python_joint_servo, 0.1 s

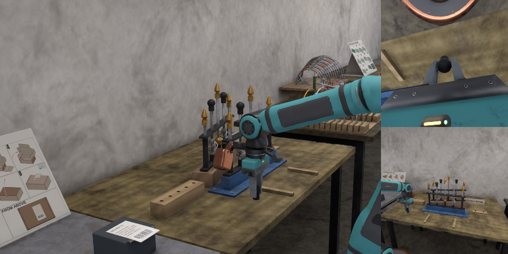R joints -2 -25 135 0 70 -8, 385 12 831, 0 0 -100, -17 98 0, 30. Base. Camera -493 1232 1410, 67 -70 -23, -73 -68 -3
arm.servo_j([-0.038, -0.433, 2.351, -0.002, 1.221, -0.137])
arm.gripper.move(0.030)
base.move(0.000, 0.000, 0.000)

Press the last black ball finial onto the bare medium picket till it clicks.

arm.servo_j([-0.008, -0.452, 2.237, -0.002, 1.356, -0.166])
arm.gripper.move(0.000)
